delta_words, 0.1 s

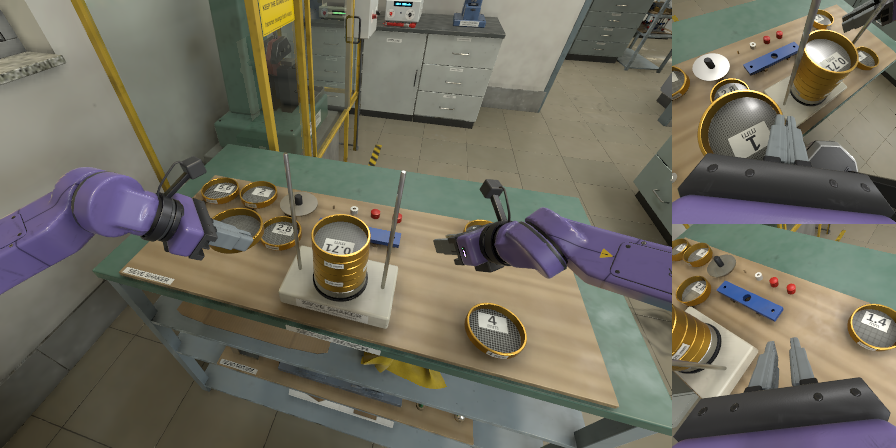R 220 447 411, -28 71 64, 91 0 40, 20. L -166 393 368, 61 71 35, 49 0 -87, 2. Base. Camera 1434, 0 69 72, 100 0 0

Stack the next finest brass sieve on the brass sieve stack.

R right 51 down 27 away 49 tipaway 0 L right 49 up 25 near 50 cw 2 close 2 B500500500
